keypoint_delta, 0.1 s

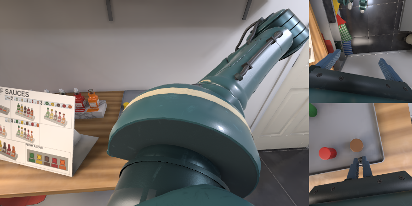R 103 505 498, -3 94 35, 100 1 7, 12. L -463 144 -165, 0 100 0, -25 0 -97, 110. Base. Head -76 36. Camera 1398, 0 59 81, 100 0 0

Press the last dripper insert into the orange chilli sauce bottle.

R499495500505500500497500500 B500500500
